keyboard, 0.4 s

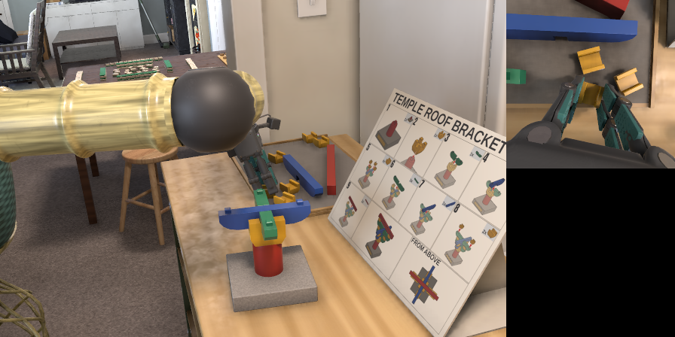R -12 522 1184, 29 96 -1, -2 0 -100, 33. Camera 560, -3 38 93, 100 7 0

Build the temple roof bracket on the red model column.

> r28 s6 x8
